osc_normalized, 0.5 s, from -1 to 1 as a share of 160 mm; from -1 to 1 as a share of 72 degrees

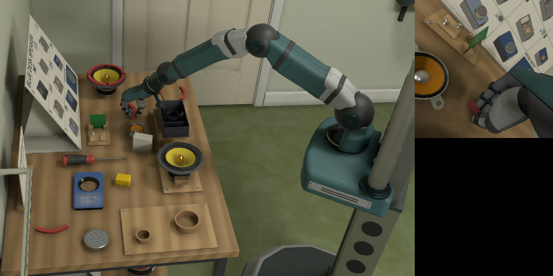R 774 3 10, 6 -20 -98, 96 26 0, 7, tips 15 36 124, 21 58 125, 4 57 125. Base. Camera 38 1463 1278, 23 -74 -64, -92 -38 10

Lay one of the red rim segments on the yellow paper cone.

[0.152, 0.124, -0.001, -0.001, 0.001, 0.019, 1.00, -0.001, -0.019, 0.004, 0.001, 0.018, 0.010, -0.001, 0.012, 0.005, 0.000, 0.000, 0.000]
